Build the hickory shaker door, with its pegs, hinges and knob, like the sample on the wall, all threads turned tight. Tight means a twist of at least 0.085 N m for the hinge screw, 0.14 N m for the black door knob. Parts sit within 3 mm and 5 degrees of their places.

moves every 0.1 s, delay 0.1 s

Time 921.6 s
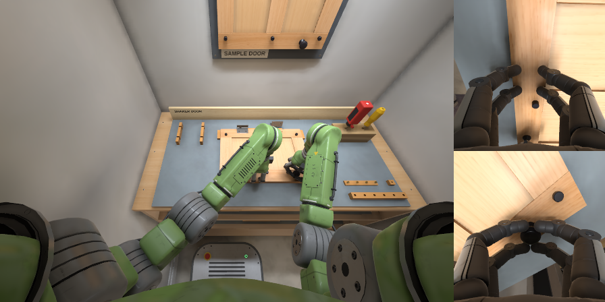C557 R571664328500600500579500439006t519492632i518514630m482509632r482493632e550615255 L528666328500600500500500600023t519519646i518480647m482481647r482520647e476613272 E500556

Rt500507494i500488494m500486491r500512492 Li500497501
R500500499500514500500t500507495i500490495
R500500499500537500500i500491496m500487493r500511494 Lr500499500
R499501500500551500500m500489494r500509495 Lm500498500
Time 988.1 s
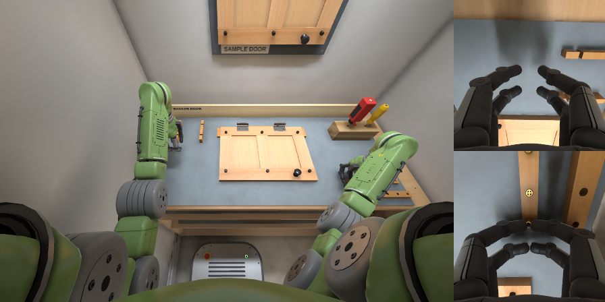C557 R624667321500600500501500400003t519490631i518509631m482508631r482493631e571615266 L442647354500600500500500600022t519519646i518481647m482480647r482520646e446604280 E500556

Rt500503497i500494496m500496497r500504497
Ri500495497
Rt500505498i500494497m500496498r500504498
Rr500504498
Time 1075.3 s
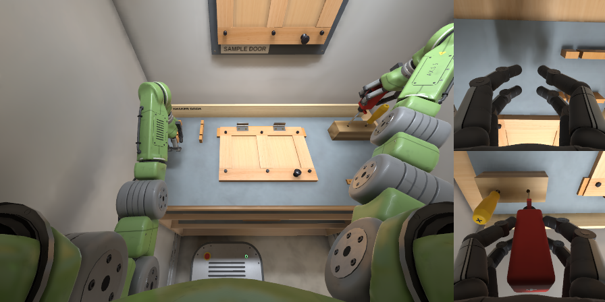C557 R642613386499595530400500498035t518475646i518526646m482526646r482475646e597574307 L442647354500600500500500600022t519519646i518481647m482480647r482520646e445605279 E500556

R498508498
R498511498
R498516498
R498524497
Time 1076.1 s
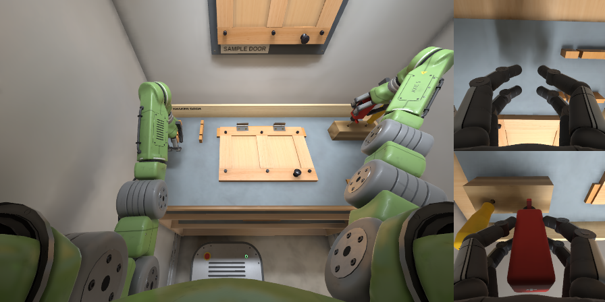C557 R642626386499595530400500497035t518475646i518526646m482526646r482475646e596582306 L442647354500600500500500600022t519519646i518481647m482480647r482520646e445605279 E500556

R497502497
hold
hold
R498498498t500526489i500464484m500464484r500534485
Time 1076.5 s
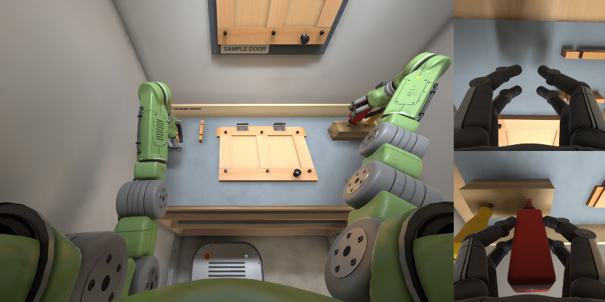C557 R642630386499595530400500498035t518475646i518526646m482526646r482475646e596584306 L442647354500600500500500600022t519519646i518481647m482480647r482520646e445605279 E500556

R498498498t500509498i500487497m500487497r500513497
Rt500499500i500500501m500500501r500500501
Rt500499500i500501500m500501500r500499500
Rt500499499i500501499m500501499r500499499
Rt500499499i500502499m500502499r500499499
Rt500495500i500505500m500505500r500495500
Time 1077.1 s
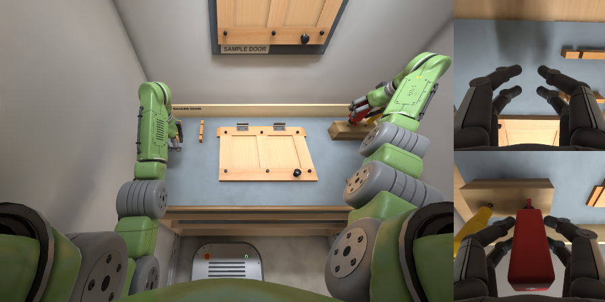C557 R642630386499595530400500498041t518472646i518529646m482529646r482472646e596584306 L442647354500600500500500600022t519519646i518481647m482480647r482520646e445605279 E500556

Rt500488500i500511500m500511500r500488500
Rt500490501i500509501m500509501
Rr500493500
Rm500502500
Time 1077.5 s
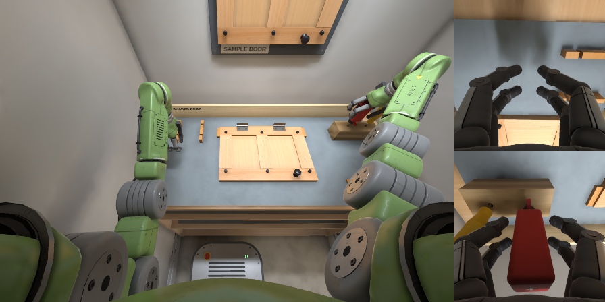C557 R642630386499595530400500498060t518462646i518538647m482538647r482462646e596584306 L442647354500600500500500600022t519519646i518481647m482480647r482520646e445605279 E500556

Rr500500501
R499497498
R499488495
R499477492
R499468488
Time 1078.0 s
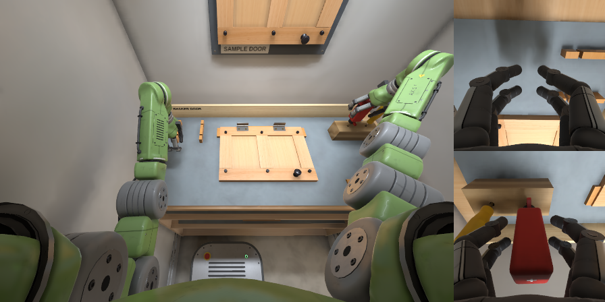C557 R642627385499595530400500498062t518461647i518539647m482539646r482461647e596584306 L442647354500600500500500600022t519519646i518481647m482480647r482520646e445605279 E500556

R498462486
R498459485
R498461481
R494472470
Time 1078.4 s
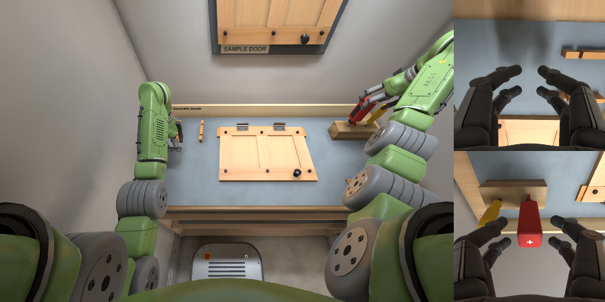C557 R642611379499595530400500498062t518461647i518539647m482539646r482461647e598582305 L442647354500600500500500600022t519519646i518481647m482480647r482520646e445605280 E500556

R489484461
R487493458
R488497460
R489500464
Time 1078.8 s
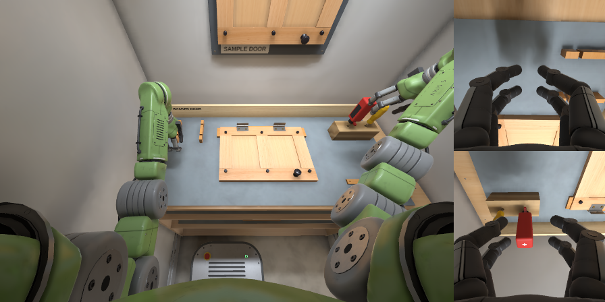C557 R639605366500595531400500498062t518461647i518539647m482539646r482461647e597588298 L442647354500600500500500600022t519519646i518481647m482480647r482520646e445605279 E500556

R490500469
R492500478
R496500489
hold
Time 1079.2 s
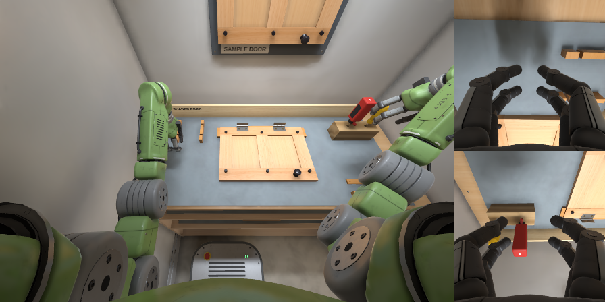C557 R635605353499595531400500498062t518461647i518539647m482539646r482461647e592589289 L442647354500600500500500600022t519519646i518481647m482480647r482520646e446605280 E500556

hold
R499499499
hold
hold
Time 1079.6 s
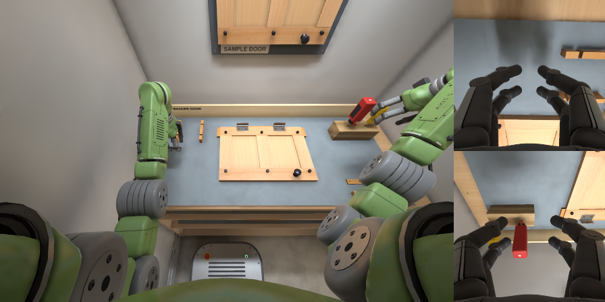C557 R635605353499595530400500498062t518461647i518539647m482539646r482461647e591588288 L442647354500600500500500600022t519519646i518481647m482480647r482520646e445605280 E500556

hold
hold
hold
hold
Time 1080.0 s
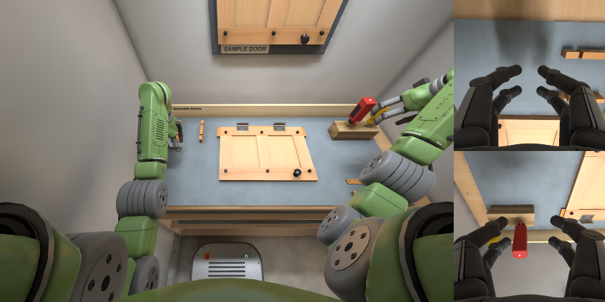C557 R635605353499595530400500498062t518461647i518539647m482539646r482461647e591588288 L442647354500600500500500600022t519519646i518481647m482480647r482520646e445605280 E500556

hold
hold
hold
hold
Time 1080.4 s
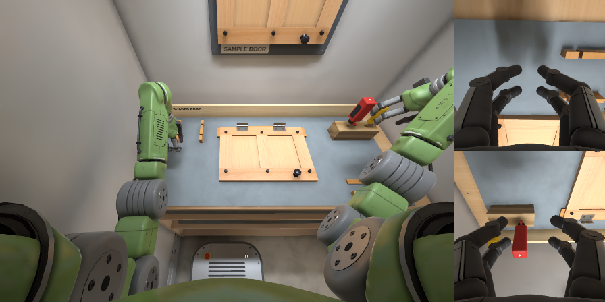C557 R635605353499595530400500498062t518461647i518539647m482539646r482461647e591588288 L442647354500600500500500600022t519519646i518481647m482480647r482520646e445605280 E500556

done
